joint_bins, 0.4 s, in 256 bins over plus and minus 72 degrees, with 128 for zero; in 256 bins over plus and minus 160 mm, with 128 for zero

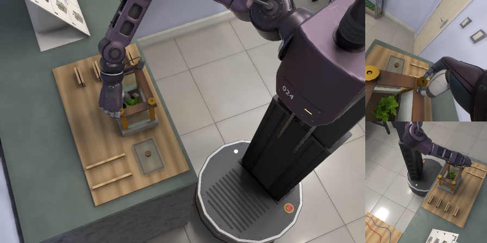R joints 59 82 -95 94 124 -28 -64, 400 -363 1039, 0 0 -100, 70 71 0, 16, tips 13 19 105, 12 57 105, 6 37 60, -8 34 52, -18 34 48. Torso joints 901. Base. Camera 592 127 2066, -28 -31 -91, -77 64 2

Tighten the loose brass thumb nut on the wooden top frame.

128 128 128 128 128 128 128 20 116 135 128 139 121 128 128 128 128 128 128 128 128 128 128 128 128 128 128
